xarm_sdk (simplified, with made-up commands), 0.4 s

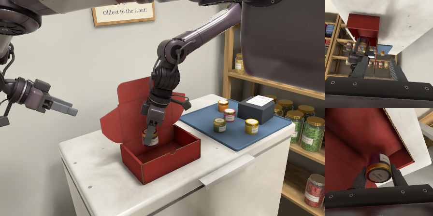R 467 140 967, 18 29 -94, -85 53 0, 51. L 551 343 1096, -1 -81 -59, 100 0 -2, 50. Base. Camera -151 459 1363, 78 -48 -40, -55 -84 -6
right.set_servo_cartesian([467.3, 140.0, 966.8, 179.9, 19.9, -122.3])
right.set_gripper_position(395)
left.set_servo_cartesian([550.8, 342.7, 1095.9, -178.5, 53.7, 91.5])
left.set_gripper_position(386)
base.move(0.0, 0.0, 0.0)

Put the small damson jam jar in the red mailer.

right.set_servo_cartesian([467.3, 165.4, 966.3, 179.8, 20.0, -121.0])
right.set_gripper_position(319)
left.set_servo_cartesian([550.7, 342.5, 1096.5, -178.5, 53.7, 91.5])
base.move(0.0, -0.2, 0.0)
